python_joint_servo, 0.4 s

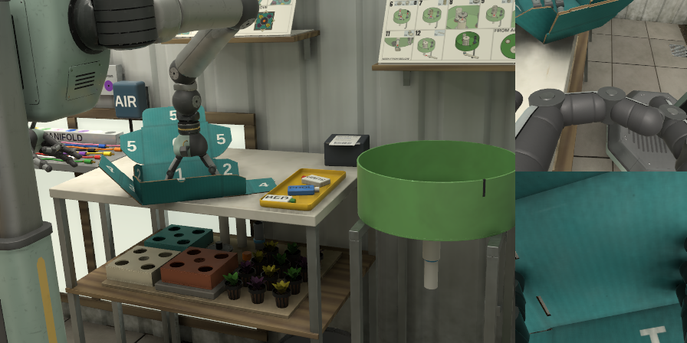R joints 93 13 -126 91 -55 2 53, 504 -73 841, 0 0 -100, -42 91 0, 126, tips 0 -76 145, 23 74 147, 0 74 147, -23 74 147. L joints 52 85 -91 109 -30 42 117, 355 261 923, 1 -88 -48, -100 -1 1, 107, tips 0 51 149, 23 22 99, 0 -73 145, -23 -61 148. Torso joints 799. Base. Camera -975 -1035 1371, 85 44 -28, 44 -89 -6
right.servo_j([1.621, 0.232, -2.193, 1.597, -0.959, 0.035, 0.928])
right.gripper.move(0.126)
right.move_thumb(0.000, -0.076, 0.145)
right.move_index(0.023, 0.074, 0.147)
right.move_middle(0.000, 0.074, 0.147)
right.move_ring(-0.023, 0.074, 0.147)
left.servo_j([0.909, 1.481, -1.594, 1.904, -0.516, 0.740, 2.036])
left.gripper.move(0.107)
left.move_thumb(0.000, 0.051, 0.149)
left.move_index(0.023, 0.022, 0.099)
left.move_middle(0.000, -0.073, 0.145)
left.move_ring(-0.023, -0.061, 0.148)
torso.move(0.799)
base.move(0.000, 0.000, 0.000)

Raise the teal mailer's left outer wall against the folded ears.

right.servo_j([1.596, 0.219, -2.189, 1.574, -0.956, 0.024, 0.949])
right.move_ring(-0.023, 0.073, 0.147)
left.servo_j([0.908, 1.476, -1.594, 1.897, -0.517, 0.743, 2.035])
